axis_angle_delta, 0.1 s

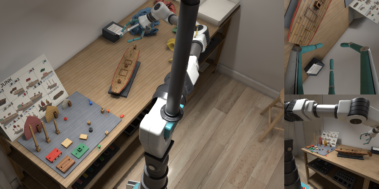R 560 -670 211, 64 37 -68, 69 11 71, 72, tips 0 -42 200, 37 21 199, -37 22 199. Base. Camera -233 734 1524, 27 -59 -76, -89 -46 5

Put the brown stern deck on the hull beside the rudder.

position: -0.3 2.2 0.5; rotation: -0.70 -0.01 0.72 3.5; gripper: 7.7; thumb: 0.0 -0.3 0.0; index: 0.2 0.1 0.0; middle: -0.2 0.1 0.0
base: 0.0 0.0 0.0
